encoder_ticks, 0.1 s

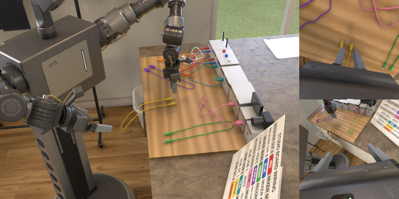R joints -38 130 47 127 -17 29 98, 434 -144 357, 5 75 -66, 100 -6 0, 110. L joints -44 124 17 139 -52 -7 24, 329 415 102, 1 3 -100, 76 -65 -1, 27. Torso joints 825. Base. Camera 1078 -602 1028, -52 59 -62, 77 63 -6
1611,3529,2582,3492,1858,2373,3167,110,1545,3460,2237,3626,1459,1963,2325,27,825,0,0,2048

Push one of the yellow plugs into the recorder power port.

1611,3530,2583,3493,1858,2372,3168,110,1454,3499,2272,3616,1504,1931,2361,27,825,0,0,2048
